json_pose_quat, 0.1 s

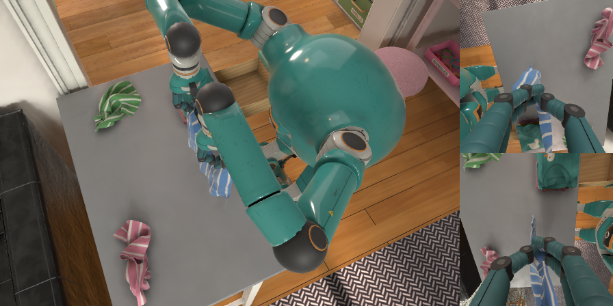R 409 -34 972, 0 0 -100, -100 -7 0, 0, tips 0 -2 145, 12 1 145, -12 4 148. L 393 138 971, -1 0 -100, 99 -12 -1, 0, tips 0 3 143, 12 4 143, -12 -6 148. Base. Camera 516 537 1740, -18 -46 -87, -94 33 2
{"right": {"position": [0.409, -0.034, 0.972], "rotation": [0.000, -0.733, 0.680, -0.002], "gripper": 0.000, "thumb": [0.000, -0.002, 0.145], "index": [0.012, 0.001, 0.145], "middle": [-0.012, 0.004, 0.148]}, "left": {"position": [0.393, 0.138, 0.971], "rotation": [0.002, -0.747, -0.665, 0.003], "gripper": 0.000, "thumb": [0.000, 0.003, 0.143], "index": [0.012, 0.004, 0.143], "middle": [-0.012, -0.006, 0.148]}, "base": [0.000, 0.000, 0.000]}

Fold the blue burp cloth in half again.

{"right": {"thumb": [0.000, 0.022, 0.130], "index": [0.012, -0.015, 0.136], "middle": [-0.012, -0.018, 0.136]}, "left": {"thumb": [0.000, -0.018, 0.131], "index": [0.012, 0.014, 0.137], "middle": [-0.012, 0.017, 0.136]}}
